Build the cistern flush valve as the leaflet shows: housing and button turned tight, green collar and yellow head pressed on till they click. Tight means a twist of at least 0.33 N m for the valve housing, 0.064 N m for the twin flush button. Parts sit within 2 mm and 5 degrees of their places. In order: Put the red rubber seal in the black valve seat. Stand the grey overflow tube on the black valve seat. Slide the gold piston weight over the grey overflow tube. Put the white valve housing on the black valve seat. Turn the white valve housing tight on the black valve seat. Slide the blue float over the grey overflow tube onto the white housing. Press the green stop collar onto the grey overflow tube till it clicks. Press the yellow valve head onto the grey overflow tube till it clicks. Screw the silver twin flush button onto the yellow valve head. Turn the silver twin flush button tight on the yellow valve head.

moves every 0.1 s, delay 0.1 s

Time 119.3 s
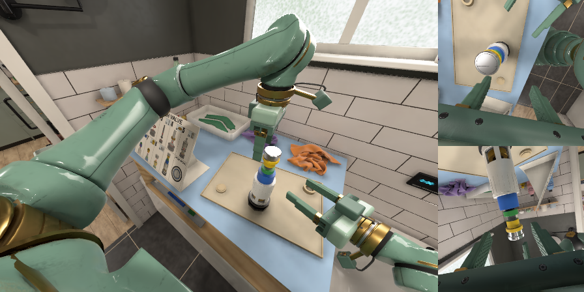C540 R553579308452517586413500451070e617582200 L528560322501600500445501416069e460530336

hold
hold
hold
hold
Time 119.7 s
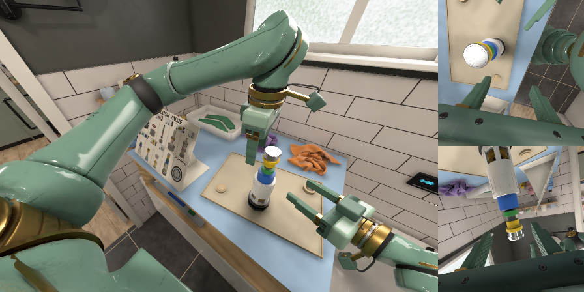C540 R553580307452517586413500451070e617582199 L524560319501600500445500416069e457528336

hold
hold
hold
hold
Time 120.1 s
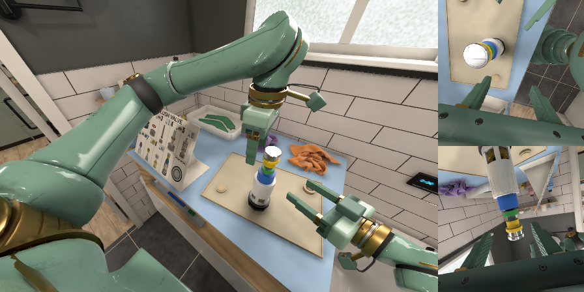C540 R553580307452517586413500451070e617582199 L524560319500600500445500416069e457528336

hold
hold
hold
